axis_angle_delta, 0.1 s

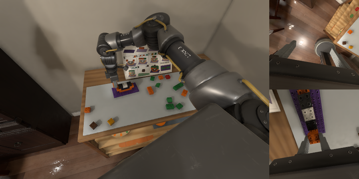R 602 -165 98, 0 0 -100, -98 20 0, 31. L 495 405 375, 0 0 -100, 0 -100 0, 110. Base. Head -30 50. Camera 117 -38 617, 56 -32 -77, -50 -87 0

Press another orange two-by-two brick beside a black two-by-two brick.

right position: 0.0 0.1 -1.3; gripper: 0.0
left position: 0.0 0.0 0.0
base: 0.0 0.0 0.0
